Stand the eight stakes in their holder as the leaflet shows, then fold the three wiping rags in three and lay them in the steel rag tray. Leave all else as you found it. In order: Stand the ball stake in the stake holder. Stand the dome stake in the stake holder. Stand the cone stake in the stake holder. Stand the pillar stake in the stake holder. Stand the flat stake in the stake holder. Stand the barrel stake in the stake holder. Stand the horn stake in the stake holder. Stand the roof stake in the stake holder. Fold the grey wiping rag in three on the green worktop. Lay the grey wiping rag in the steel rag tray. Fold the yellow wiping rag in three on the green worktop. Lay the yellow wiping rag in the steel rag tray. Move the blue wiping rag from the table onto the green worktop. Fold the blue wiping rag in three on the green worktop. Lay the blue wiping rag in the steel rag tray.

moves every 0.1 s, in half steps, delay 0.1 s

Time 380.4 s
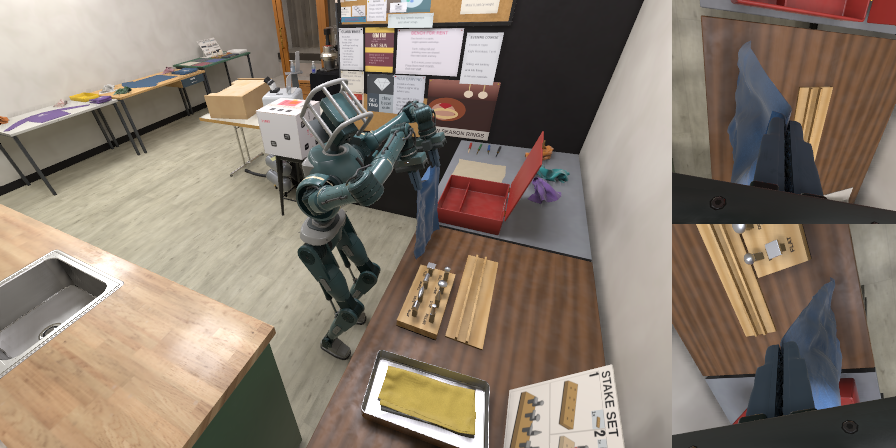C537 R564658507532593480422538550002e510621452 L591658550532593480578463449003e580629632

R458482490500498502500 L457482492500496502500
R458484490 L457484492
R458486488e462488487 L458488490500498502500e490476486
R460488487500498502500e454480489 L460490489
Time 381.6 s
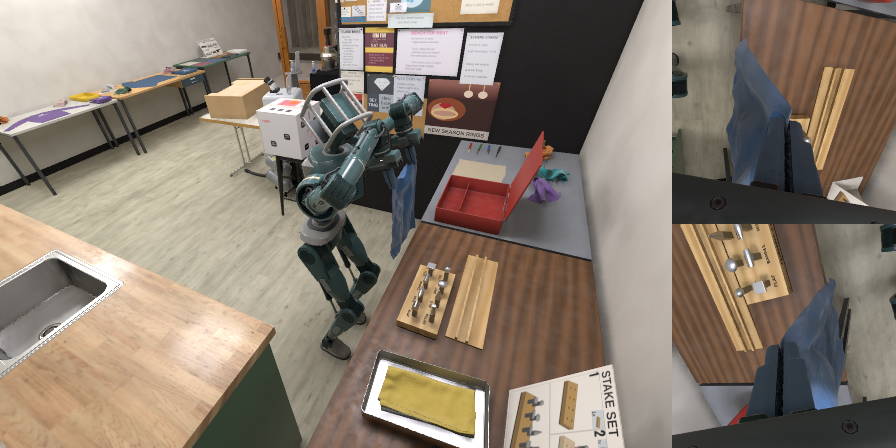C537 R541652500530594482420535549002e493618443 L567652544530594482580465452003e576618622

R485500496 L485500496
R487500497500500502500 L486500495
R491500496 L491500496502500501500
L496500499
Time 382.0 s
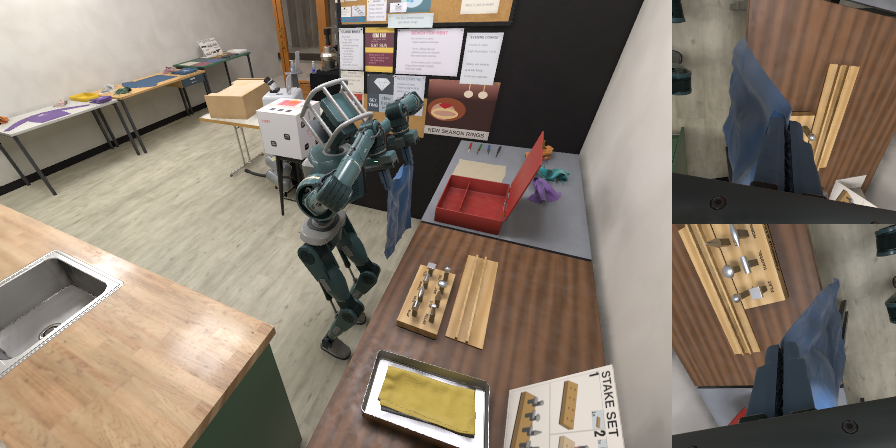C537 R537652499529594482420534549002e490619442 L564652543530594482580465452003e576617621

R500500500 L500500500500500500500
hold
hold
hold
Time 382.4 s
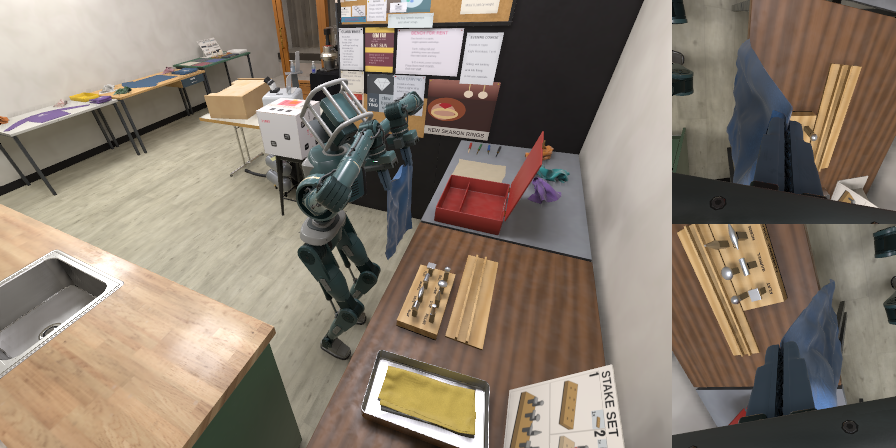C537 R537652499529594482420534549002e490619442 L563652543529594482580466451003e576616620

R500498500 L500498500
R500490500e496490499 L500490500e499486502
R500474500e498474499 L500474500e499472502
R500460500e498464499 L500460500e500462500
